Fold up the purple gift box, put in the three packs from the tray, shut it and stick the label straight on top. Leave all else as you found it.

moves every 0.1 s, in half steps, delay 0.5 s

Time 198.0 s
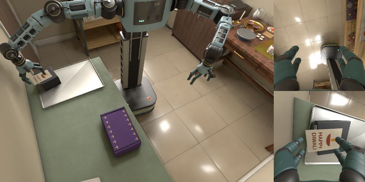C554 R357705422514598513573481566081t518452631i519548631m481548631r481451631e403622462 L612697421500600500404500472104t519560632i519440631m481440631r481560631e641629491

R508474506t500504501i500493501m500493501r500507501
R505472505t500509500i500486500m500486500r500514500e493492520
R506474507t500513500i500480500m500481500r500519500
R506478509t500502500i500497500m500498500r500502500
R506484509t500501500m500503500r500497500
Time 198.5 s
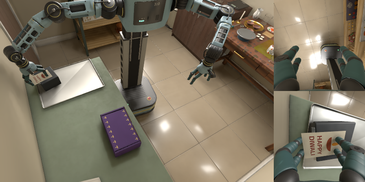C554 R358710423513598512573482566081t518451631i519548631m481548631r481451631e403623462 L612697422500600500404500472104t519560632i519440631m481440631r481560631e641629491

R505488505t500501500i500504500m500503500r500497500
hold
R503494503t500505500i500497500m500496500r500504500
Rt500502499i500495499m500496499
Rt500507499i500488498m500489498r500511498
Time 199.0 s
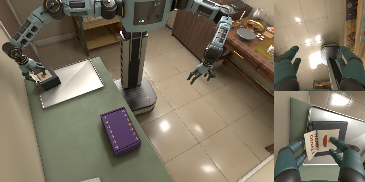C554 R359705424513598512573482566058t518460631i519535631m481536632r481464631e401620467 L612697422500600500404500472104t519560632i519440631m481440631r481560631e641629491

R501498502t500501500i500498500m500498500r500502500
R500498500t500506500i500493499m500492499r500508499
Ri500499501m500498501r500502501
R500500500i500494500m500495500r500506500
Rt500500501i500500501m500500501r500500501
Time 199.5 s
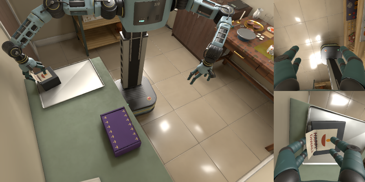C554 R360704424513598512573482566054t518464631i519535631m481535631r481465631e401619469 L612697422500600500404500472104t519560632i519440631m481440631r481560631e641629491

Rt500504500i500494499m500494499r500506499
R501498502t500501500i500502500m500501500r500499500
Ri500499500m500499500r500501500
R499498502t500504499i500494499m500494499r500507499
R498498501t500505500i500497500m500497500r500503500
